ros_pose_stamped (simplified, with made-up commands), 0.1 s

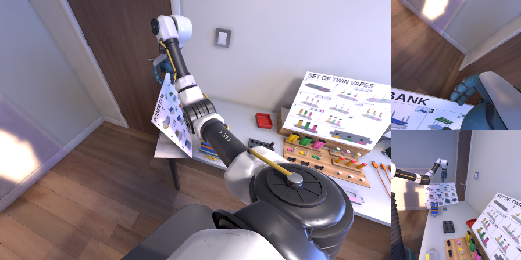R 620 -342 297, -11 -9 -99, 87 48 -14, 44, tips 15 18 124, 23 76 125, 6 76 125, -10 40 66, -21 39 60. Base. Head -39 47. Camera 72 -55 646, 50 -43 -75, -64 -77 2
pose: {position: {x: 0.6195, y: -0.3418, z: 0.2965}, orientation: {x: -0.506, y: -0.859, z: 0.066, w: 0.025}}
gripper: {position: 0.0438}
thumb: {thumb_x: 0.0152, thumb_y: 0.0176, thumb_z: 0.1240}
index: {index_x: 0.0233, index_y: 0.0762, index_z: 0.1249}
middle: {middle_x: 0.0062, middle_y: 0.0765, middle_z: 0.1255}
ring: {ring_x: -0.0097, ring_y: 0.0399, ring_z: 0.0663}
little: {little_x: -0.0215, little_y: 0.0389, little_z: 0.0599}
base: {forward: 0.0000, left: 0.0000, turn_left: 0.000}
head: {pan: -0.689, tilt: 0.820}

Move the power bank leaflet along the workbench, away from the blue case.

pose: {position: {x: 0.6302, y: -0.3340, z: 0.2965}, orientation: {x: -0.437, y: -0.896, z: 0.071, w: 0.026}}
thumb: {thumb_x: 0.0154, thumb_y: 0.0174, thumb_z: 0.1240}
index: {index_x: 0.0233, index_y: 0.0764, index_z: 0.1249}
middle: {middle_x: 0.0062, middle_y: 0.0764, middle_z: 0.1247}
ring: {ring_x: -0.0097, ring_y: 0.0400, ring_z: 0.0664}
little: {little_x: -0.0213, little_y: 0.0389, little_z: 0.0600}
base: {forward: 0.0000, left: 0.0000, turn_left: 0.001}
